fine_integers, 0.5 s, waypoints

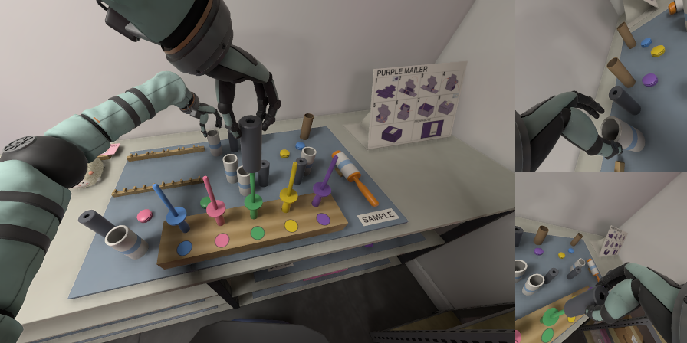R 414 29 1156, 0 -3 -100, 63 -77 2, 30, tips 13 18 104, 18 61 105, 3 61 105. L 717 196 944, 0 0 -100, -86 51 0, 55, tips 13 -5 105, 18 -73 105, 3 -73 105. Base. Head 3 36. Camera 185 5 1303, 68 4 -74, 4 -100 -1
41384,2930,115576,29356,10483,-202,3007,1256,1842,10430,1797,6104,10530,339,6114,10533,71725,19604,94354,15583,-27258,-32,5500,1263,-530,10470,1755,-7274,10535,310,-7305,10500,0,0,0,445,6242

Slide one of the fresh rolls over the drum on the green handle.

41343,2994,114015,29369,10487,-352,1517,1332,2416,10349,1780,5750,10467,344,5922,10511,71771,19631,92063,15597,-27250,-26,3855,1263,-1492,10470,1754,-6302,10536,310,-6331,10500,10,-10,1,446,6217
